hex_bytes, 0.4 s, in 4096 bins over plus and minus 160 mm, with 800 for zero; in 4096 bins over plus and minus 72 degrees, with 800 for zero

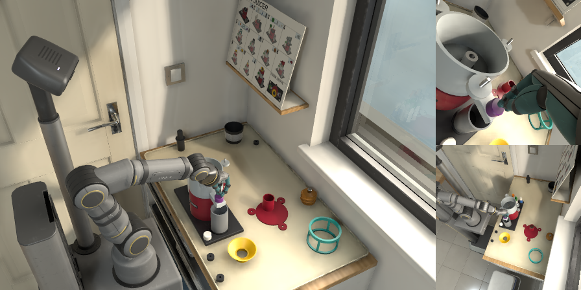R 1 985 992, 0 100 0, 69 0 72, 0, tips 10 42 102, 17 37 104, 2 41 105. Base. Camera 1177, 0 62 78, 100 0 0

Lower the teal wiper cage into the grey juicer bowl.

8067FA7C3800800800FFF8037ED80D7FA81C806802802805800800800
